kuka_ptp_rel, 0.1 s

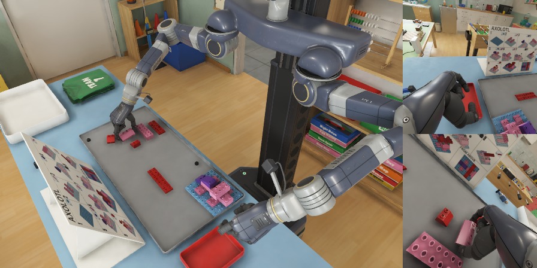R joints 77 82 -106 98 64 -41 26, 500 -344 802, 0 1 -100, 99 10 0, 38, tips 15 10 124, 15 83 125, 6 44 66, -10 41 58, -21 40 53. L joints 79 98 -102 88 140 -42 4, 513 303 950, -4 -68 -73, -99 -5 10, 15, tips 17 -26 107, 17 -67 108, 6 -44 74, -10 -40 66, -22 -39 59. Torso joints 499. Base. Camera 831 625 1649, -45 -60 -67, -78 63 -4

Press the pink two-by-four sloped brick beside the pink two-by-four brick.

R: PTP_REL {A1 -0.34, A2 0.53, A3 0.88, A4 1.49, A5 -0.89, A6 -1.58, A7 2.40}
R: GRIP(23.5)
L: GRIP(15.0)
